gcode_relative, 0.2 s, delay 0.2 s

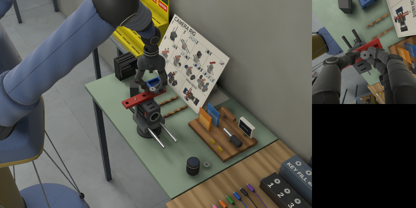R 630 34 205, 0 1 -100, 98 -22 0, 19, tips 0 -22 176, 15 19 178, -15 19 178. Base. Camera 406 -1204 1342, 14 70 -70, 98 -20 -1

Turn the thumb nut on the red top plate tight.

G91 G1 X0.9 Y0.6 Z0.2 A0.0 B0.1 C-20.6 S0.0
M100 (thumb) 0.0 14.3 -7.5
M100 (index) 0.0 -11.4 -4.8
M100 (middle) 0.0 -10.2 -4.8
